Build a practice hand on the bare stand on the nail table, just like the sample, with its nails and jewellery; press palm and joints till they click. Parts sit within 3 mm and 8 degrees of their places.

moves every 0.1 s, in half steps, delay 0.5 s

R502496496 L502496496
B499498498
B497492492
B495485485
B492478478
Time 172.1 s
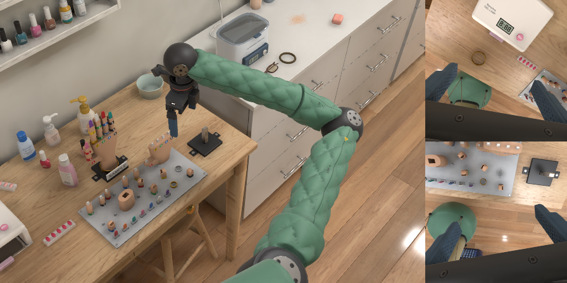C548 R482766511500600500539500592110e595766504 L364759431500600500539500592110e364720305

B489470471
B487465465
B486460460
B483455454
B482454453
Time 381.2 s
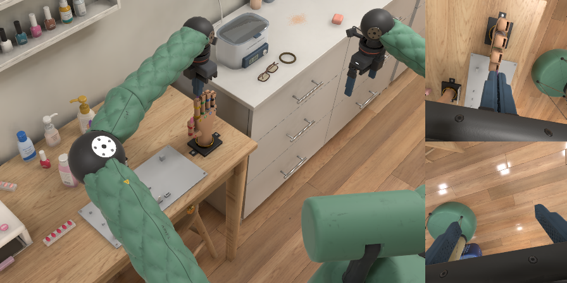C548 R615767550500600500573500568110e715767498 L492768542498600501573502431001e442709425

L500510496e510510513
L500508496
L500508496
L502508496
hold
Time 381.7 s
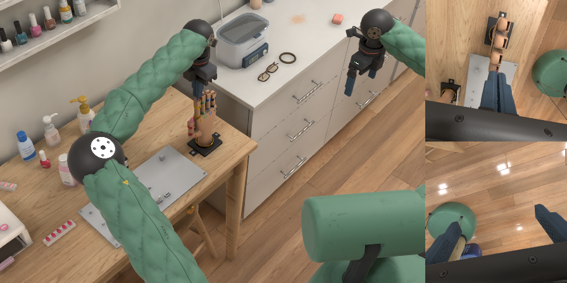C548 R615767550500600500573500568110e715767498 L492770542499600501573502431001e442711425

hold
hold
hold
L499500497
hold
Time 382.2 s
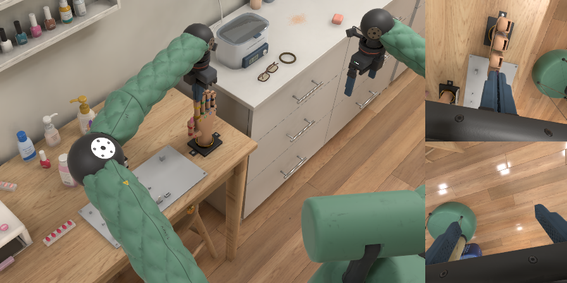C548 R615767550500600500573500568110e715767499 L492773542499600501573502431001e441711425

hold
L500496496
hold
hold
hold
L501498498500500500517
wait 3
L500488496
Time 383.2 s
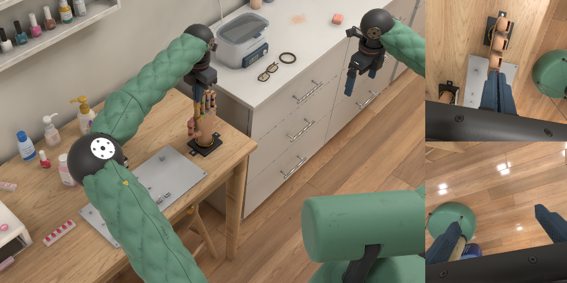C548 R615767550500600500573500568110e715767499 L492773542499600501573502431001e441711425

L500470496
L495452487500500500506
L482446466e491482481
L469458441e471480461
L456496420501500498500e448496449
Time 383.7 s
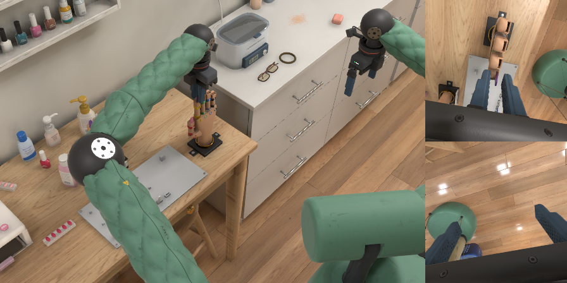C548 R615767550500600500573500568110e715767498 L492773542499600500573501431018e441711425

L453538412e437514444
L450556410e435524443
L453556412e439526445
L455556413498500499500e442528444
L455556408e443528440
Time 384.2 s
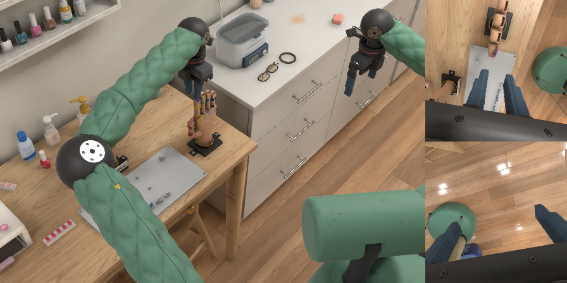C548 R615766550500600500573500568110e715767499 L487765531499600501572502431024e434706415

L454556410e448530440
L454558415e452530440
L456566420e456536446
L464576428e461540455
L474588445e468548473
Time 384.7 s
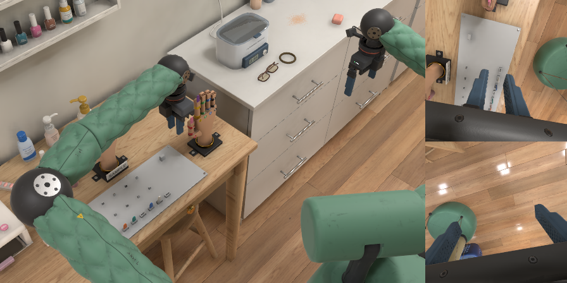C548 R615767550500600500573500568110e715767498 L475779511499600501572501431024e419709399

L481598463e476554494
L490596483e486552511
L497584492e493548521
L502556496e497536521
L501534498501500498500e501522518
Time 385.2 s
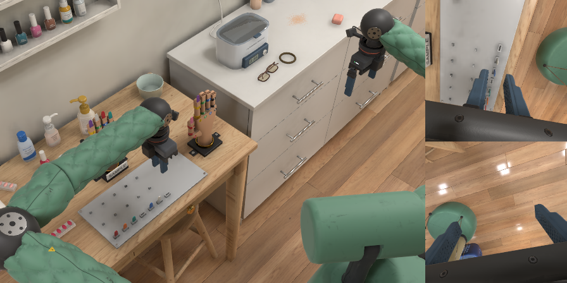C548 R615766550500600500573500568110e716767498 L464800489500600501572501431024e405719380

L501512498e501510512
Le502508510
hold
hold
L499512497500500500491
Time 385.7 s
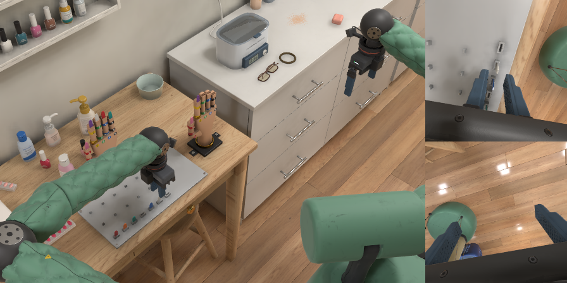C548 R615767550500600500573500568110e715767498 L463819487500600500572500431024e402728381

L499526497
L501530498
L500522500
L499512497
hold
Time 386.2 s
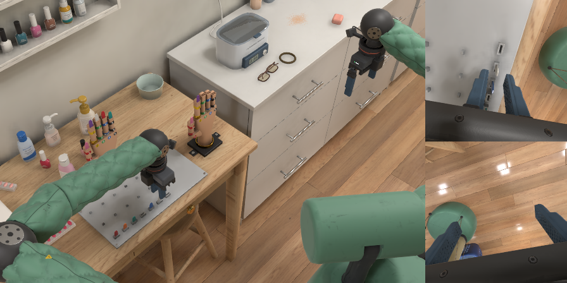C548 R615767550500600500573500568110e715767498 L463820487500600500572500431024e402728381

hold
L501498498500500500485
hold
hold
L499496497
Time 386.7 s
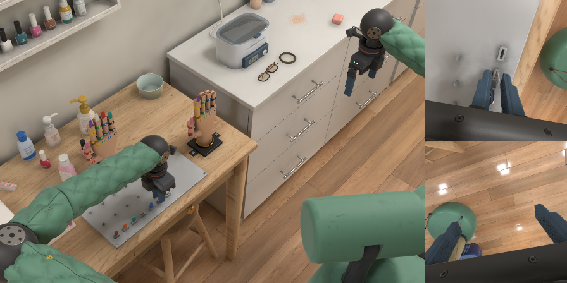C548 R615767550500600500573500568110e715767498 L462826487500600500572500431015e402732383

hold
hold
hold
L504480502
L509460510e512482516
L519438530e523472532
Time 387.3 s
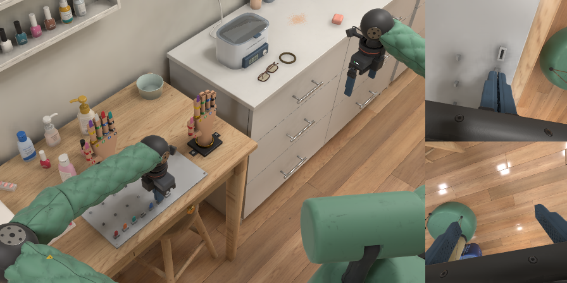C548 R615767550500600500573500568110e715767498 L462826487500600500572500431001e402732383

L530424550e531472549
L534418561e538472558
L534418561e541472557
L536416562502500501500e543472556
L537416560e545474557
L536414562e550474561
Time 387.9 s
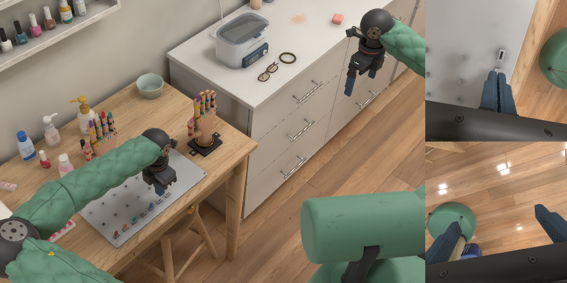C548 R615767550500600500573500568110e716767498 L464819490500600500573500431001e404728385

L536414562e552474560
L537416560e553478558
L536416562e557478560
L534416561502500501500e559480559
L534416561e563480560
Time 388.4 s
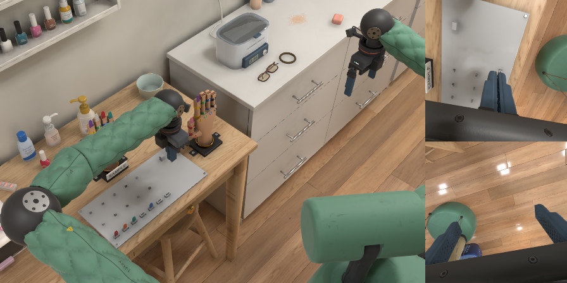C548 R615767550500600500573500568110e715767498 L475796509500600500572500431001e416717400

L537416560e568482560
L536416562e571484562
L539422565e578490567
L539440565e580498568
L530490550
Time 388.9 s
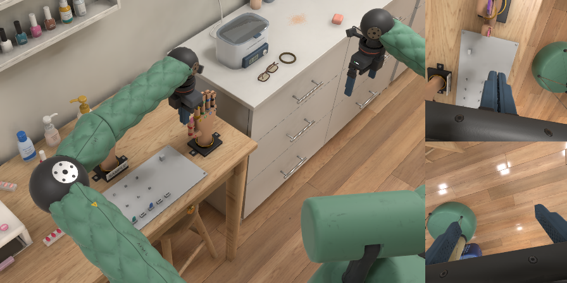C548 R615767550500600500573500568110e715767498 L484774526500600500572501431001e430709413

L519538530502500501500
L506552511
L500538500
L500514496
hold
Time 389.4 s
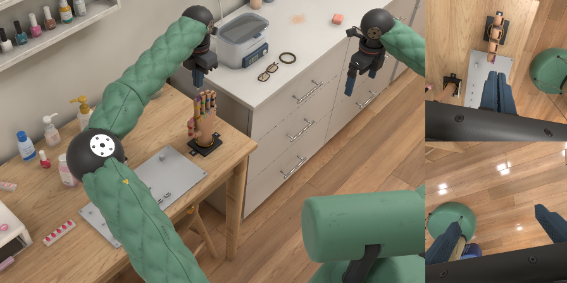C548 R615767550500600500573500568110e715767499 L494756543500600500572501431001e447706426

hold
hold
hold
L497502497
L497508497e511508514
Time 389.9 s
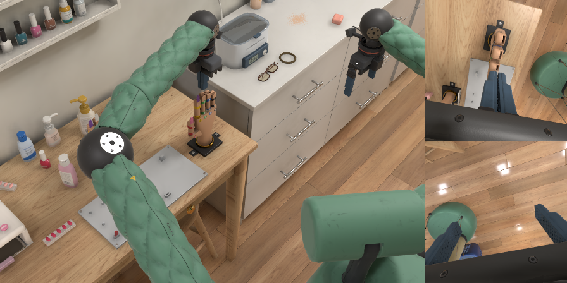C548 R615767550500600500573500568110e715767499 L496766546499600501572501431001e446710428

L499510497e511510514
L502508496
L502508496
L500508496
L500508496
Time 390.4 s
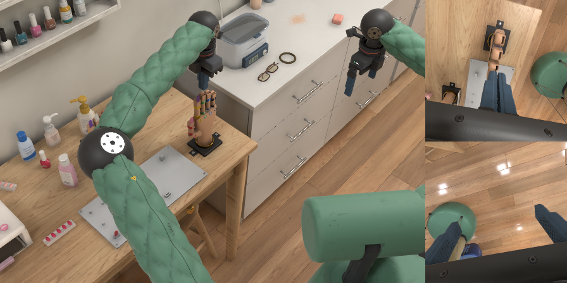C548 R615767550500600500573500568110e715767499 L496766546499600501572501431001e446711428

L500508496
L502508496
L501504498
L499500497
hold
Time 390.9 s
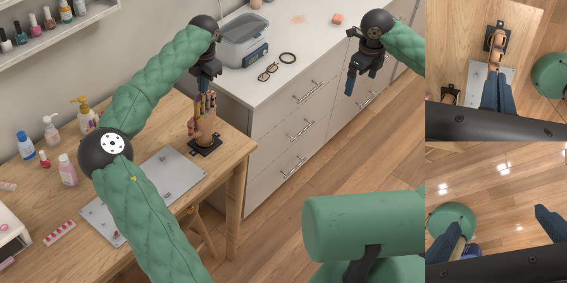C548 R615767550500600500573500568110e715767499 L496770546499600501572501431001e445711428

hold
L499498497500500500517
hold
hold
hold
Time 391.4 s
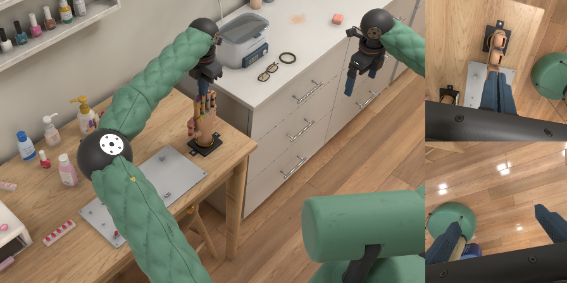C548 R615767550500600500573500568110e715767499 L496771546499600501572501431001e445712429

L502494496
L502478496
L499458493500500500506
L486444477e503480493
L471444457e485476474
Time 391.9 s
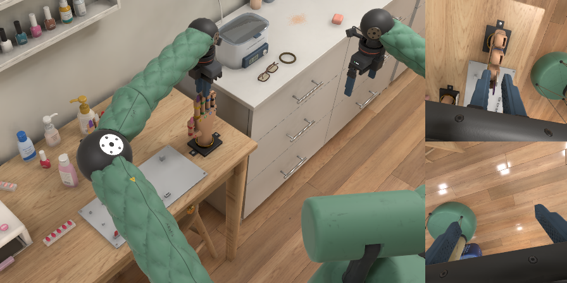C548 R615767550500600500573500568110e715767499 L496772546499600501572501431018e445712429

L456476435e458490457
L447520422e440510452
L442548418e433520449
L444554419e436524448
L447554418e438526447
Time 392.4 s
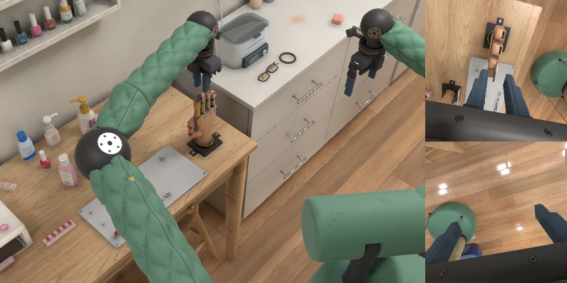C548 R615767550500600500573500568110e715767499 L493762542499600501572501431024e443707424

L448552418e443528447
L447552418e444528443
L444554419e447530442
L445554421e451530443
L445554417e450532439
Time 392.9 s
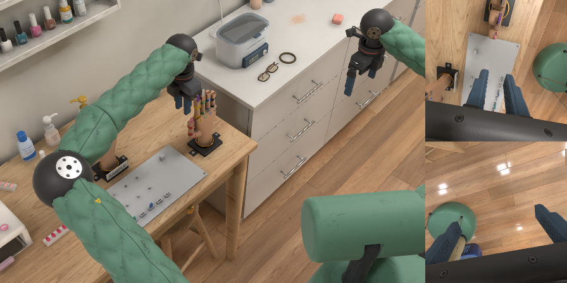C548 R615767550500600500573500568110e715767498 L479773522499600501572501431024e425709406

L445554417e455532439
L446554419498500499500e457534438
L446552419e460536437
L446554419e462534433
L444554419e463538429
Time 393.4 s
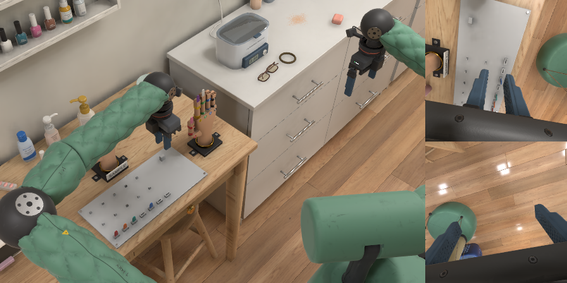C548 R615767550500600500573500568110e715767498 L466786503499600501572501431024e412714391

L444554419e469536432
L446554419e471536431
L448552420e474534430
L451548426498498499500e478534436
L455544434e484530443
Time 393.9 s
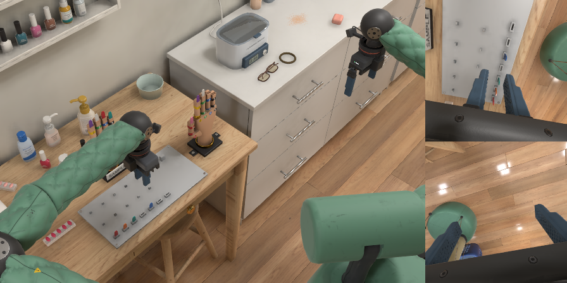C548 R615767550500600500573500568110e716767498 L451801482500600501572501431024e400721371

L467532451
L478520466
L490508483
hold
hold
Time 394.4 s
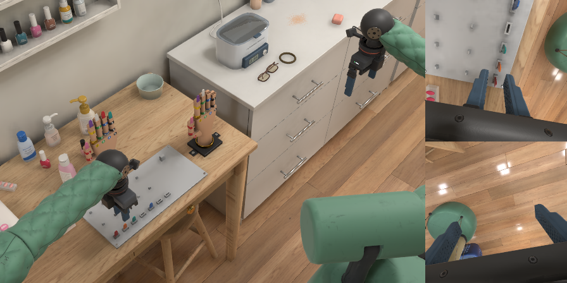C548 R615767550500600500573500568110e716767498 L436817461500600500573500432024e392731346

hold
L499512497500500500491
L499526497
L499528497
L501522498
L501512498
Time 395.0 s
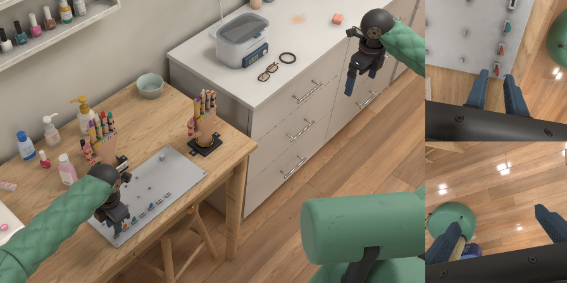C548 R615767550500600500573500568110e716767498 L433820456500600500573500432024e391733341

L501504498
hold
L499498497502500501485
hold
hold
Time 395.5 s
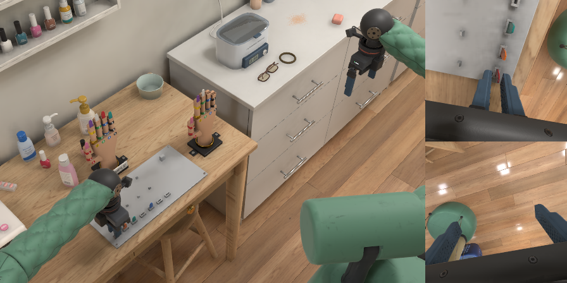C548 R615767550500600500573500568110e715767498 L433826456500600499573499432015e390737343

hold
hold
hold
hold
hold
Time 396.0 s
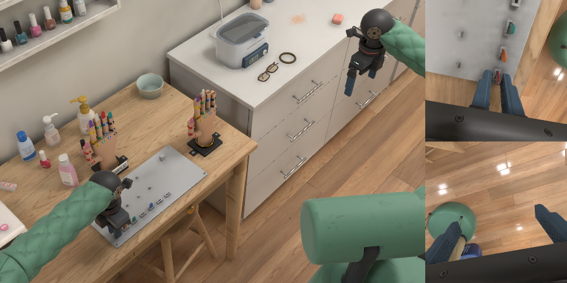C548 R615767550500600500573500568110e716767498 L433826456500600500573500432003e390737342

L503478499e503486508
L505454504
L516432522
L532422542
L546424559e522460575
L553432569e526462586
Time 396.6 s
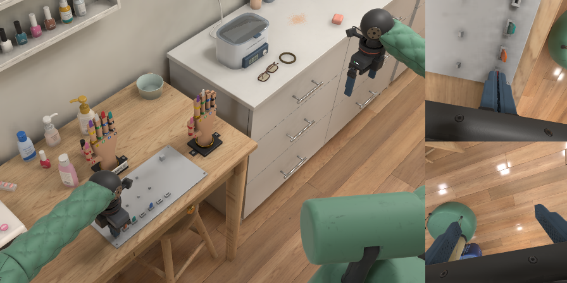C548 R615767550500600500573500568110e716767498 L433826456500600500573500432001e390737342

L555436574e530464592
L555436574e532472592
L553436573e533474589
L555436574e538472589
L555436574e542472588
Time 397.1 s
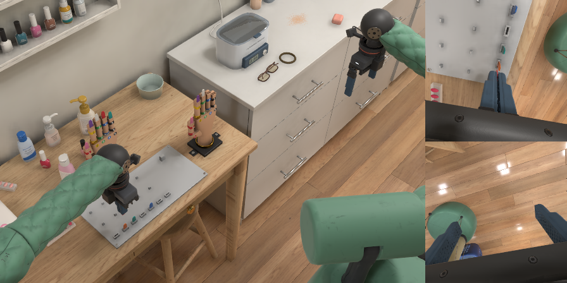C548 R615767550500600500573500568110e716767498 L442807469500600500573500432001e394726354

L555436574e545476587
L553438573e548476584
L555436574502502501500e553476584
L555434574e555478583
L555436574502500501500e557482584
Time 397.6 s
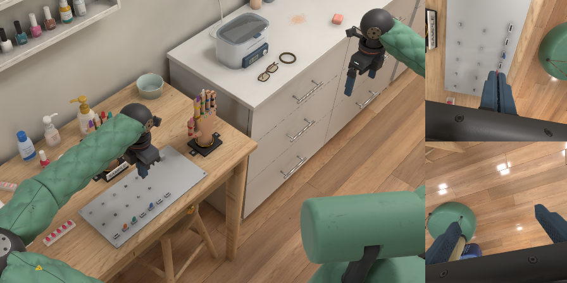C548 R615767550500600500573500568110e716767498 L455792487500600500573500432001e401718371

L553436573e561482581
L553438573e565484581
L555436574e570486581
L555434574e574488580
L555434574502500501500e578490580
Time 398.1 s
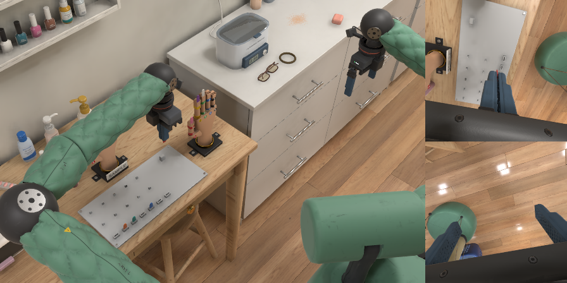C548 R615767550500600500573500568110e715767498 L470776508499600500572501431001e414710391

L553438573e583494580
L557440575e589496580
L554452572e590504579
L549490567e579520574
L540534554e561538566
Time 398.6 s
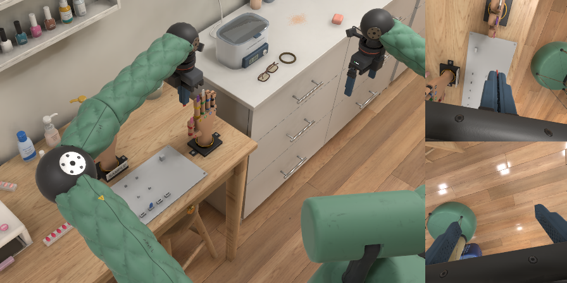C548 R615767550500600500573500568110e715767498 L484760528499600500573501431001e430704410

L523568532e530546546
L508578508502500501500
L499562497
L498538495
L502514496
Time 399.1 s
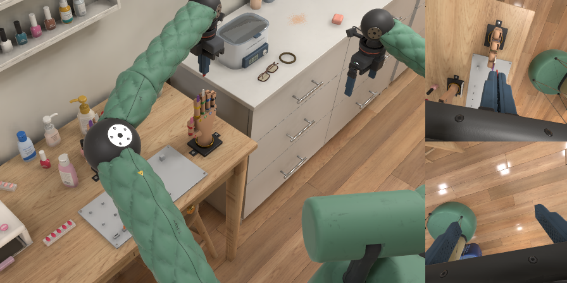C548 R615767550500600500573500568110e715767499 L498751548499600500573501431001e450702427

hold
L502498496
hold
hold
hold
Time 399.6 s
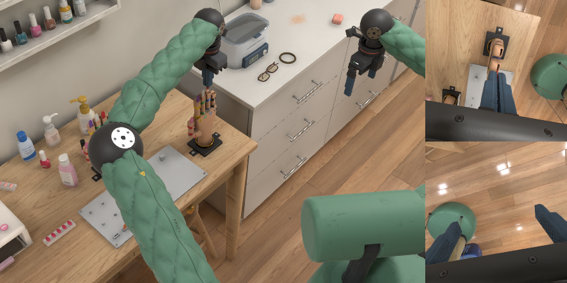C548 R615766550500600500573500568110e715767498 L499767550499600501573502431001e451711432

L500496496
hold
L500494496
hold
hold
hold
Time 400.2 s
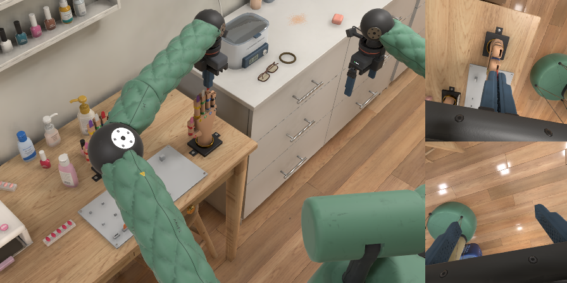C548 R615767550500600500573500568110e715767499 L500767550499600501573502431001e451711432

L500500496
L500504496
L500508496
L499510497
L499510497
L501508498e513510515
L502508496
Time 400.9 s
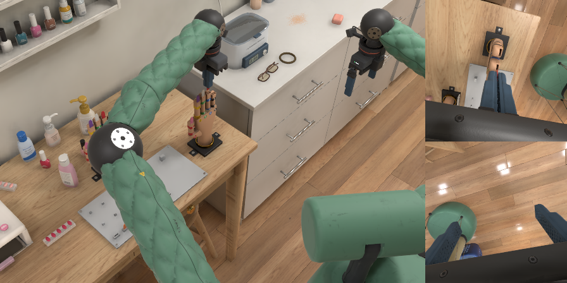C548 R615767550500600500573500568110e715767499 L500767550499600501573502431001e450711432

L502508496
L500510496
L500506496
L500502496
hold
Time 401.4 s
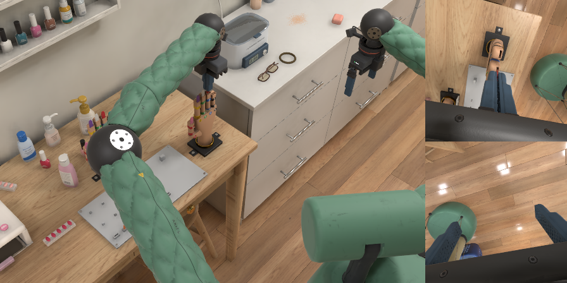C548 R615767550500600500573500568110e715767498 L500771550499600501573502431001e450712432

hold
L499498497500500500517
hold
hold
hold
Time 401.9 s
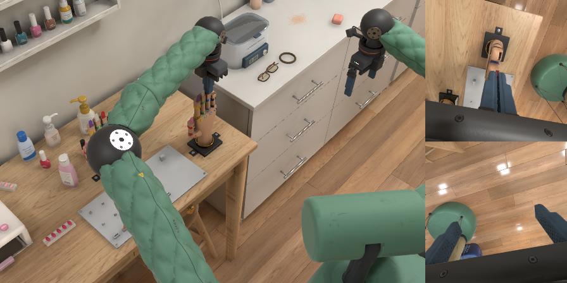C548 R615767550500600500573500568110e715767498 L500773550499600501573502431001e450713432

L500490496
L500474496
L498450495
L494426489e518478499
L485424474500500500506e507472488
L467460446e472484470
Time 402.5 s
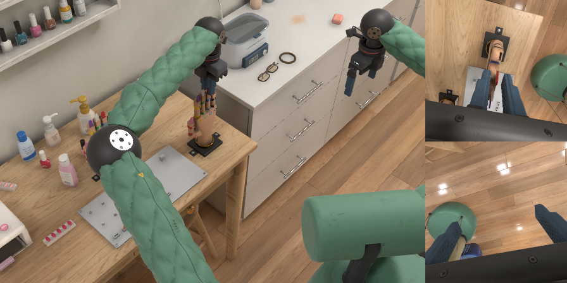C548 R615767550500600500573500568110e715767498 L500773550499600501573502431018e450713432

L450506424e439502454
L444540419e430514450
L445554421e433522453
L452558425e439526456
L454558425e441528455
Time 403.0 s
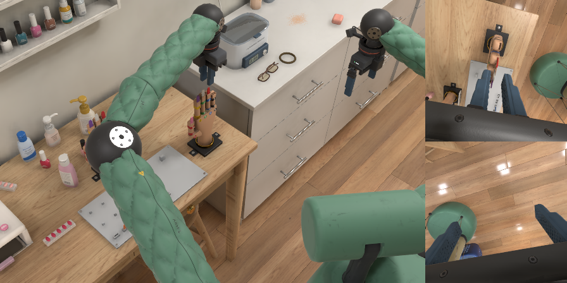C548 R615767550500600500573500568110e715767499 L498760548499600501572502431019e450707429

L451560422498500499500e441530450
L451558422e445530450
L450558424e449530452
L450558424e450530450
L450558424e453532449
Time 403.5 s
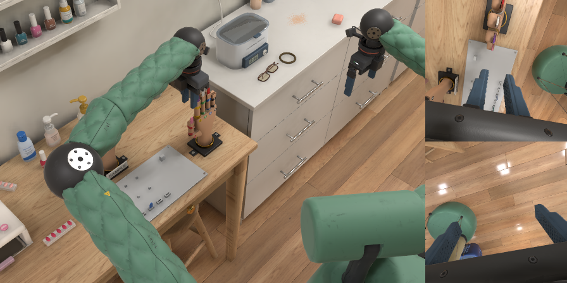C548 R615766550500600500573500568110e715767498 L485769529499600502572502431024e431707413

L449560423e455534448
L450558424e458534447
L450558424e459534445
L452558425498500499500e462536446
L450558424e464536443
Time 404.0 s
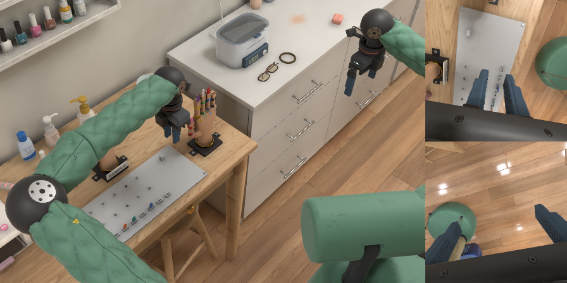C548 R615766550500600500573500568110e715767498 L471787507499600501572501431024e413714392

L450558424e467536442
L451556426e467536440
L456550435e473534447
L462544442e479528454
L475532458e485524469
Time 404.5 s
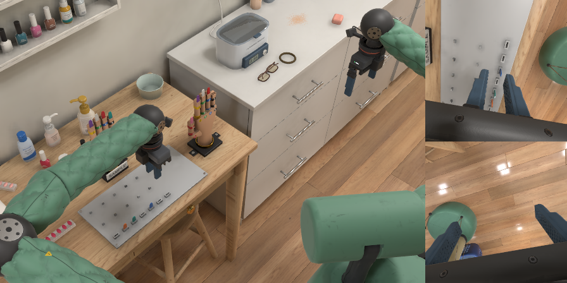C548 R615767550500600500573500568110e716767498 L458804487499600500573501431024e401722375

L485516474e493514486
L494506489e498504499
L498500495
L499498497
hold
